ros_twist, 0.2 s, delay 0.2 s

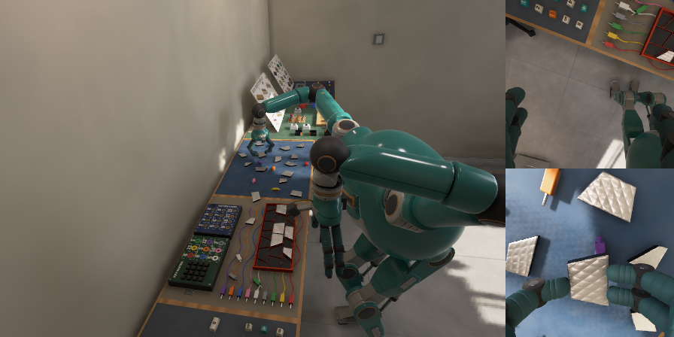R 426 -486 43, 2 0 -100, 99 16 1, 32, tips 0 -26 130, 12 23 130, -12 23 131. L 368 378 266, 0 0 -100, 0 -100 0, 126, tips 0 75 145, 12 -74 147, -12 -74 147. Base. Camera 535 865 786, -4 -85 -52, -99 9 -8

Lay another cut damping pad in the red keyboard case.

right_twist: {linear: {x: -0.008, y: 0.285, z: 0.016}, angular: {x: 0.00, y: 0.00, z: -0.25}}
right_gripper: {position: 0.017}
right_thumb: {thumb_x: 0.000, thumb_y: 0.000, thumb_z: 0.000}
right_index: {index_x: 0.000, index_y: 0.000, index_z: 0.000}
right_middle: {middle_x: 0.000, middle_y: 0.000, middle_z: 0.000}
left_twist: {linear: {x: 0.000, y: 0.000, z: 0.000}, angular: {x: 0.00, y: 0.00, z: 0.00}}
left_gripper: {position: 0.126}
left_thumb: {thumb_x: 0.000, thumb_y: 0.000, thumb_z: 0.000}
left_index: {index_x: 0.000, index_y: 0.000, index_z: 0.000}
left_middle: {middle_x: 0.000, middle_y: 0.000, middle_z: 0.000}
cmd_vel: {linear: {x: 0.000, y: 0.000}, angular: {z: 0.00}}
